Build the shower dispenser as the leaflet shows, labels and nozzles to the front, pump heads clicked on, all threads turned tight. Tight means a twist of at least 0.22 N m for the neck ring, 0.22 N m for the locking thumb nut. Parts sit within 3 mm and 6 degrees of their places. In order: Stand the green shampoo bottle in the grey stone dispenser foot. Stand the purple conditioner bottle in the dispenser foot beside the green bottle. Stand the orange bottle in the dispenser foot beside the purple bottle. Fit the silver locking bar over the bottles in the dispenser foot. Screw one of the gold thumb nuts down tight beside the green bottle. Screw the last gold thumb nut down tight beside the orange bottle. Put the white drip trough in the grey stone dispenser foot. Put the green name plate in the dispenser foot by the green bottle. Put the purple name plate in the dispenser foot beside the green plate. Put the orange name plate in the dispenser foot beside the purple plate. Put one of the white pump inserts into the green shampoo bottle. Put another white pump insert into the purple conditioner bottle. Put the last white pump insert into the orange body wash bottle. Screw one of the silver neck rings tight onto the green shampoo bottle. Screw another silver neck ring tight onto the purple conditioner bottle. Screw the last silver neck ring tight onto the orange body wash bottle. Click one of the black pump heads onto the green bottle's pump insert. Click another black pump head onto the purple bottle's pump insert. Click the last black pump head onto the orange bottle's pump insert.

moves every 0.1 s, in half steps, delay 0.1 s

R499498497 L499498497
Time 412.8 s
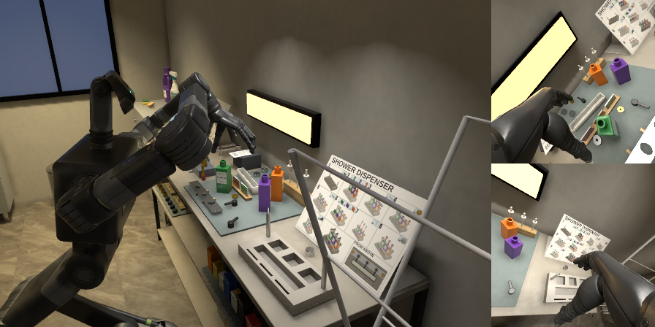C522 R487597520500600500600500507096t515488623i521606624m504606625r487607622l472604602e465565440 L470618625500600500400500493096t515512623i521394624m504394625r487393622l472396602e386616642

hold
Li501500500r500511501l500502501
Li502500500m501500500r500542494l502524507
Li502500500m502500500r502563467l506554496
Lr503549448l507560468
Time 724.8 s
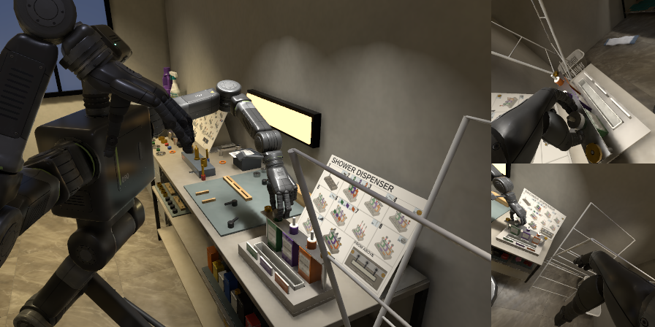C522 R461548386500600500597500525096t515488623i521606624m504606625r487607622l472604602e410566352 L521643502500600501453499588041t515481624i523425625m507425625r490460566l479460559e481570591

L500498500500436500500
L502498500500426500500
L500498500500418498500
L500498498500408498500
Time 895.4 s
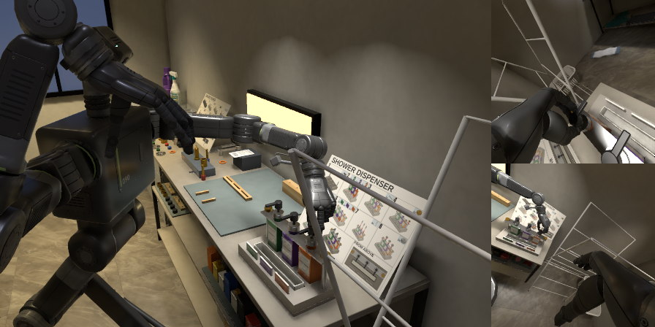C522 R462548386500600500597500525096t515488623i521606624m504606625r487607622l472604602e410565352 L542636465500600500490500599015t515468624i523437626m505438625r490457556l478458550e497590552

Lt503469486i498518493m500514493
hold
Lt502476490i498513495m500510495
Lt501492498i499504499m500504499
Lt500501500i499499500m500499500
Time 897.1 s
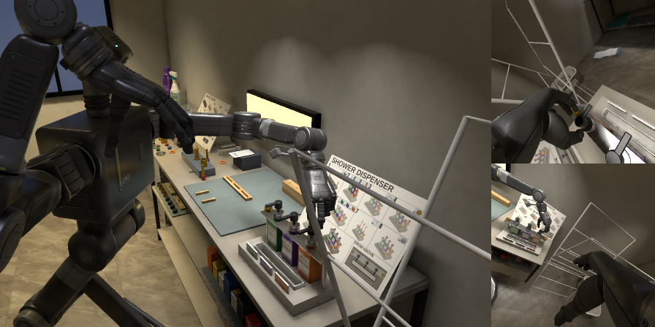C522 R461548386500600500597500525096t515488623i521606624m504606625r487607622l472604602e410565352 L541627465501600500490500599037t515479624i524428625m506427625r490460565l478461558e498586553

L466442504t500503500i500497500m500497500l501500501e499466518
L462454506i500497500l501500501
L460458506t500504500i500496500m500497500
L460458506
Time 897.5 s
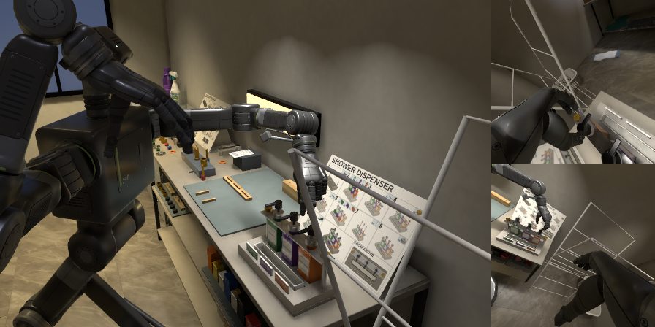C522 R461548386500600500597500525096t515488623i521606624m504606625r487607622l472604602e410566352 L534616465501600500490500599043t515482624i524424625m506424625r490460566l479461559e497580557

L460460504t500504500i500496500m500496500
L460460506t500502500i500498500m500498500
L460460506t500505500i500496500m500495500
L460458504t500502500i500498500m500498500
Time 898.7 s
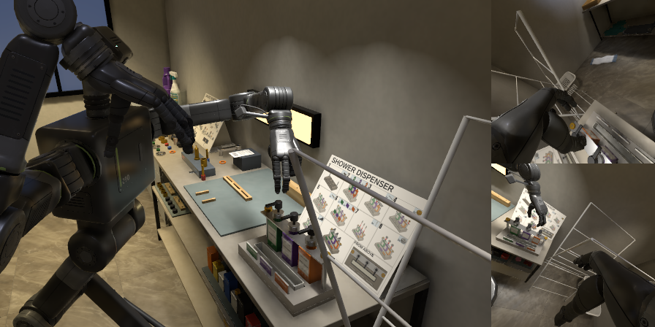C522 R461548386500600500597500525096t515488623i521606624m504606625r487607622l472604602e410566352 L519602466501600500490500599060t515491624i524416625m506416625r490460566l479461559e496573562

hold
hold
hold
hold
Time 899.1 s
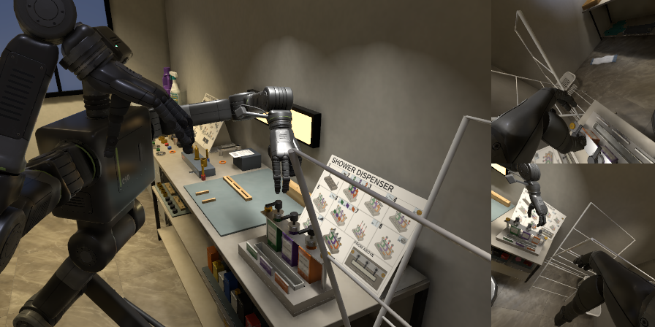C522 R461548386500600500597500525096t515488623i521606624m504606625r487607622l472604602e410566352 L519602466501600500490500599060t515491624i524416625m506416625r490460566l479461559e496573562

done
